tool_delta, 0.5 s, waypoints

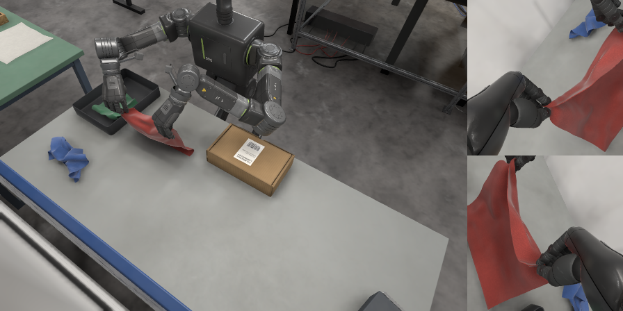R -381 845 830, -1 100 6, 14 6 -99, 0, tips 15 40 124, 21 51 126, 4 49 125, -13 47 122, -27 49 109. L -203 825 711, 4 100 4, 81 -6 59, 0, tips 14 -46 123, 23 -51 126, 3 -44 124, -13 -47 122, -28 -49 110. Base. Camera 1883, 2 80 59, 100 -3 0

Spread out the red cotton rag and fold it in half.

R463547527499500500500t504533483i498480490m501490495r500500500l500500500 L477445527500500500500t506471484i496520491m502507496r500500500l500500500 B500500500
